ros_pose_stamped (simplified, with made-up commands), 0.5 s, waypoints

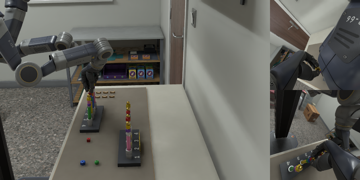R 416 -27 940, 0 0 -100, -61 80 0, 8, tips 15 34 125, 24 56 125, 7 58 126, -10 40 66, -21 39 60. L 413 81 940, 0 0 -100, -79 -61 0, 7, tips 15 -35 125, 24 -57 126, 7 -57 126, -10 -40 66, -21 -39 60. Base. Camera 631 -1271 1462, -1 92 -39, 100 0 -3
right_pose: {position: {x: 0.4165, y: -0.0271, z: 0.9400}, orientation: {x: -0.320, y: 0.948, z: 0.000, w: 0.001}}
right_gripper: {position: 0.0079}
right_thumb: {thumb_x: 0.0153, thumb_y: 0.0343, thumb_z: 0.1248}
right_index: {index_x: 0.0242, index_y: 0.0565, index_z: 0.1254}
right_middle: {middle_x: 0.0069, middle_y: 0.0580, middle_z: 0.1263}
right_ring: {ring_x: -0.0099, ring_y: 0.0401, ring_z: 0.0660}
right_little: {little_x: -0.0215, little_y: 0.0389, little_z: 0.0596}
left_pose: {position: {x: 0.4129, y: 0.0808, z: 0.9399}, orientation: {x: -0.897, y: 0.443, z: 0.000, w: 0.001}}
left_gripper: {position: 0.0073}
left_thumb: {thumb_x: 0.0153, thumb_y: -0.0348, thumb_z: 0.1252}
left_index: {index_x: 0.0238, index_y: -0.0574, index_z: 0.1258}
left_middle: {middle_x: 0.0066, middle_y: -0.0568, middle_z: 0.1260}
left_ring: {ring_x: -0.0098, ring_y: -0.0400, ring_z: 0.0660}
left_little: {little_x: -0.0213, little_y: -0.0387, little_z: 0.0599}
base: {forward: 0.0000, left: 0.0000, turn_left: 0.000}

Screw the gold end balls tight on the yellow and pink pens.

right_pose: {position: {x: 0.4130, y: -0.0270, z: 0.9395}, orientation: {x: 0.000, y: 1.000, z: 0.000, w: 0.000}}
right_gripper: {position: 0.0000}
right_thumb: {thumb_x: 0.0162, thumb_y: 0.0440, thumb_z: 0.1216}
right_index: {index_x: 0.0232, index_y: 0.0507, index_z: 0.1237}
right_middle: {middle_x: 0.0058, middle_y: 0.0526, middle_z: 0.1237}
right_ring: {ring_x: -0.0099, ring_y: 0.0401, ring_z: 0.0630}
right_little: {little_x: -0.0205, little_y: 0.0389, little_z: 0.0566}
left_pose: {position: {x: 0.4116, y: 0.0852, z: 0.9389}, orientation: {x: -0.708, y: 0.707, z: 0.002, w: 0.002}}
left_gripper: {position: 0.0000}
left_thumb: {thumb_x: 0.0163, thumb_y: -0.0502, thumb_z: 0.1191}
left_index: {index_x: 0.0227, index_y: -0.0506, index_z: 0.1226}
left_middle: {middle_x: 0.0056, middle_y: -0.0509, middle_z: 0.1217}
left_ring: {ring_x: -0.0098, ring_y: -0.0400, ring_z: 0.0620}
left_little: {little_x: -0.0203, little_y: -0.0392, little_z: 0.0558}
base: {forward: -0.0002, left: 0.0002, turn_left: 0.000}
